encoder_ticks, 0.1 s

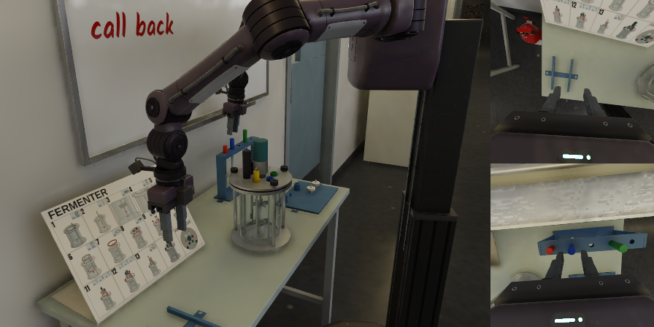R joints 93 54 -126 78 -52 2 -43, 540 -405 269, 13 -5 -99, -34 -94 0, 34. L joints 88 43 -124 71 -55 9 -76, 537 348 240, 0 0 -100, -29 -96 0, 44. Torso joints 941. Base. Camera 252 1108 691, 15 -93 -34, -99 -15 -2
3110,2658,614,2937,1457,2076,1554,34,3046,2541,636,2853,1422,2154,1184,44,941,0,0,2048

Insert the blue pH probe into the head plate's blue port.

3088,2645,615,2919,1473,2077,1554,34,3046,2540,636,2852,1421,2155,1184,44,941,0,0,2048
